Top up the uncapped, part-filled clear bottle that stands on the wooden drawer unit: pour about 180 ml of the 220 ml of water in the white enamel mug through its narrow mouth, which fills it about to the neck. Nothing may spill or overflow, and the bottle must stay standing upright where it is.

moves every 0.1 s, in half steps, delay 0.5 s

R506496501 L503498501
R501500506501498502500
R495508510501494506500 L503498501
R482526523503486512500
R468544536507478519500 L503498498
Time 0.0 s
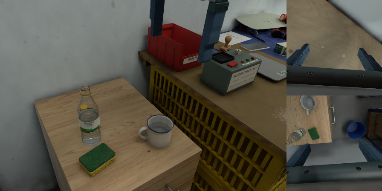C535 R515535337500600500554500416110e572450401 L559534129462589476416478549110e647529185

R457564555513466528500
R449582570518456533500
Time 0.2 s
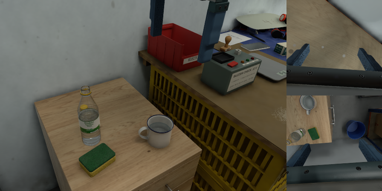C535 R515535337500600500554500416110e572451401 L559534129462589476416478549110e647529185

R451596583527448535500
R460602587533444534500
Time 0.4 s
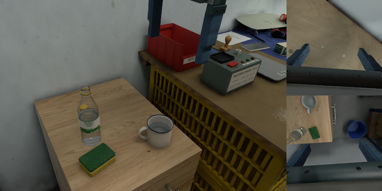C535 R514536338498600501556502417110e572452401 L559534129462589476416478549110e646529185

R475604589541442531500
R488602586546440525500
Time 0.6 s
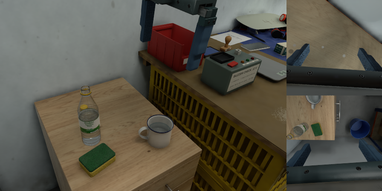C535 R510541342492600502562507422110e574455402 L559535129462589476416478549110e646529185

R502598579550440520500
R517594572552442515500
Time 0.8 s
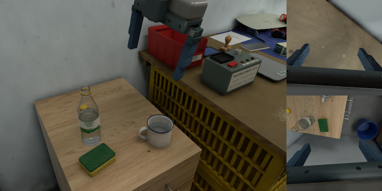C535 R505550348481598506572519433110e576461403 L559535129462589476416478549110e647529185

R530590564553444509500
R540586555555444505500
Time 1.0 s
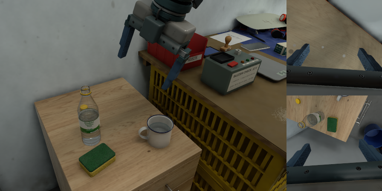C535 R501559356469594512580533449110e582471403 L559535129462589476416478549110e647529185

R550584546558444502500
R559584538557444497500
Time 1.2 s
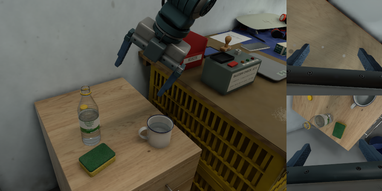C535 R500569364459589519584545470110e588481403 L559534129462589476416478549110e647529185

R566582527557446493500
R571578519556446491500
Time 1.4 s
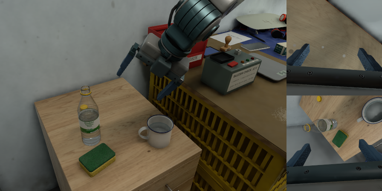C535 R501578371452584525586551494110e595490401 L559535129462589476416478549110e647529185

R576574509554448488500
R579572502553450486500
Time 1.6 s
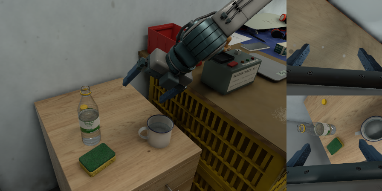C535 R505586376446579530584551518110e602497400 L559535129462589476416478549110e647529185

R573562496545456486500
R564552493536462487500
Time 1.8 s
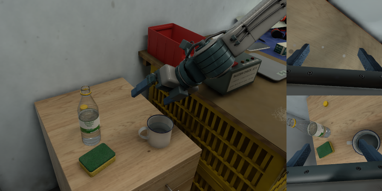C535 R510594379441574533579544541110e609504397 L559535129462589476416478549110e646529185

R547536492527472490500
R533524493517480494500
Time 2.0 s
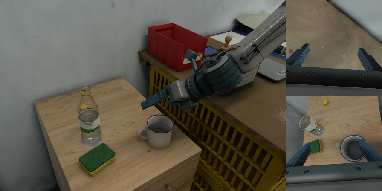C535 R516601381438570536572533561110e616510394 L559535129462589476416478549110e646529185

R519512497510490496500
hold
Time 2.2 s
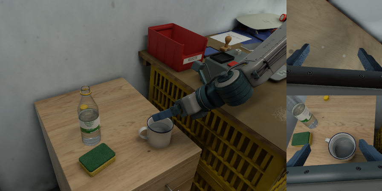C535 R523608381435567537562518576110e623515390 L559535129462589476416478549110e646529185

hold
hold
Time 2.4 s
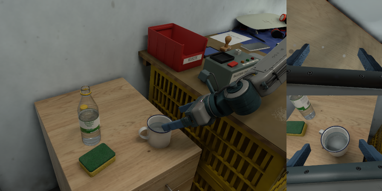C535 R529613380434565537553507584110e628518387 L559535129462589476416478549110e646529185

hold
hold
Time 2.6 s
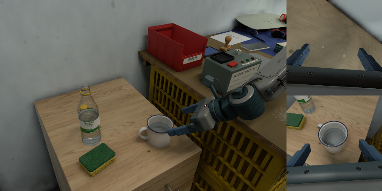C535 R531615380433564536548501588110e631519386 L559535129462589476416478549110e646529185

R503494501
hold
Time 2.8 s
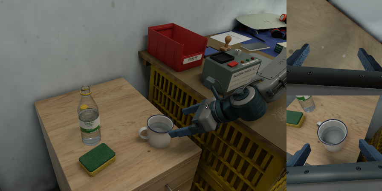C535 R532616380433565536548500588110e632520385 L559535129462589476416478549110e646529185

R504494500
hold
R502496499
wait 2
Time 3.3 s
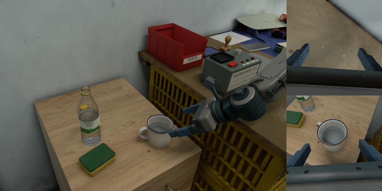C535 R532616380433565536548500588110e632520385 L559535129462589476416478549110e646529185

R500500500
R496506500
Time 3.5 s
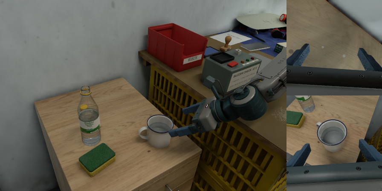C535 R532615380433565536548500588110e632519386 L559535129462589476416478549110e646529185

R488518503
R478532507501498502500
R470538509
R467540511
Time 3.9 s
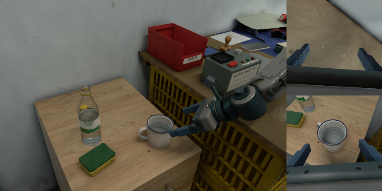C535 R532615380433565536548500588110e632519386 L559535129462589476416478549110e646529185

R466538514
R467536516
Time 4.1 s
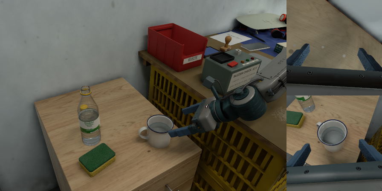C535 R532616380433565536548500588110e631520385 L559535129462589476416478549110e646529185

R468534517
R471534518
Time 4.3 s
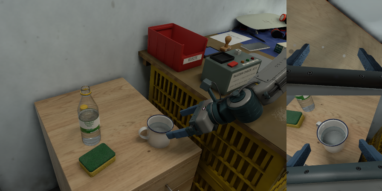C535 R530619380433564536548500588110e630522383 L559534129462589476416478549110e646529185

R476528515
R483520511
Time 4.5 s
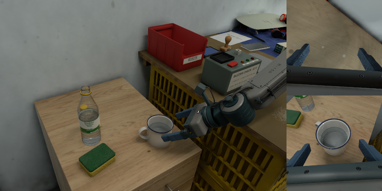C535 R527623381432564536547500588110e627525379 L559535129462589476416478549110e646529185

R489510505
R497504502
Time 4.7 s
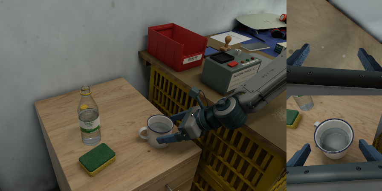C535 R523627383432564536547500588110e623527376 L559535129462589476416478549110e646529185

hold
hold
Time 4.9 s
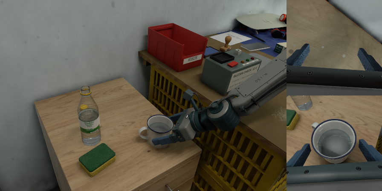C535 R520630385432564536547500588110e620529372 L559534129462589476416478549110e646529185

hold
R500496500500500500460
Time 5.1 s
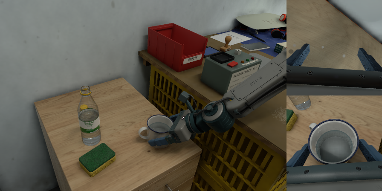C535 R518632386432564536547500588110e617530370 L559535129462589476416478549110e646529185

R500496500500500500460
R502496499500500500460
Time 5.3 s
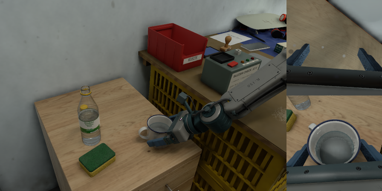C535 R517633386432564536547500588110e616531369 L559535129462589476416478549110e646529185

R502496499500500500460
R503496501500500500460
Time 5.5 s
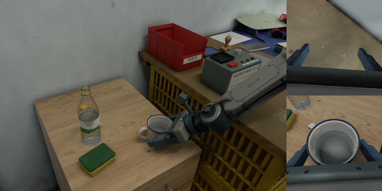C535 R518633386432564536547500588110e616531369 L559535129462589476416478549110e646529185

R503496501500500500490
R503496501500500500490
R502496499500500500490
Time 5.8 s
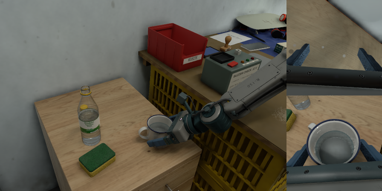C535 R517633386432564536547500588105e615531369 L559535129462589476416478549110e646529185

hold
hold
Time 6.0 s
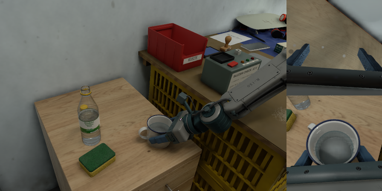C535 R517633386432564536547500588081e615531369 L559535129462589476416478549110e646529185

hold
hold
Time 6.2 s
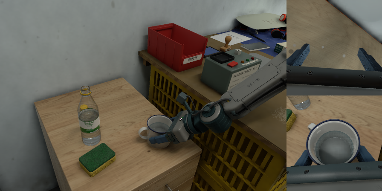C535 R517633386432564536547500588081e615531369 L559535129462589476416478549110e646529185

R500488500
R499478498500502500500
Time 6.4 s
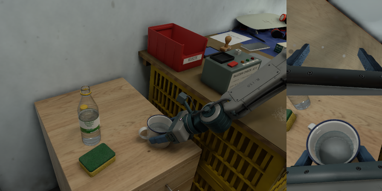C535 R517633386432564536547500588081e615531369 L559535129462589476416478549110e646529185

R496456498
R494438494501504502500
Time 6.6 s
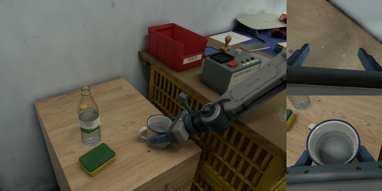C535 R517633386432564536547500588081e615531369 L559535129462589476416478549110e646529185

R482416483501506502500
R471408469501508502500
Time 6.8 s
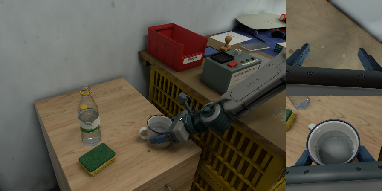C535 R517633386432564536547500588081e615531369 L559535129462589476416478549110e646529185

R454410449500510500500
R440420434500512500500
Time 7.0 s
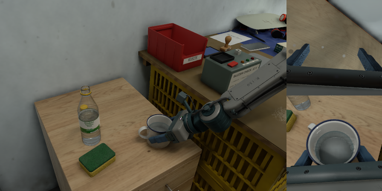C535 R517632386433565536547500588081e616530370 L558535129462589476416478549110e646529185

R425430426500514500500
R418434429501514502500
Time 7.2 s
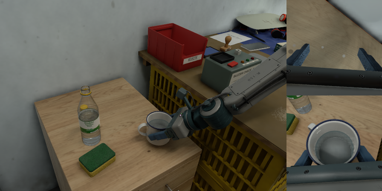C535 R516628386433564537548500588081e617528374 L558535129462589476416478549110e646529185

R412438435501514502500
R407440442501514502500
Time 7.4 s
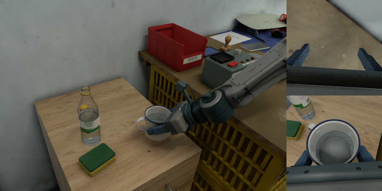C535 R514620383434564539551500586081e618525377 L559534129462589476416478549110e646529185

R402444448499514503500
R398446453498516501500
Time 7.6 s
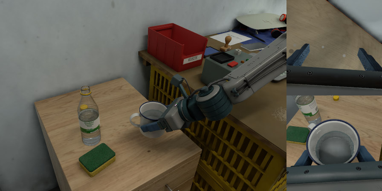C535 R509612378436565541554500584081e615525378 L559534129462589476416478549110e646529185

R393448461496516500500
R392452466491516501500
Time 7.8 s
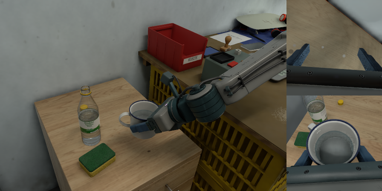C535 R501607371438564544558500582081e610527373 L558535129462589476416478549110e646529185

R395458476481516503500
R404464487472516504500
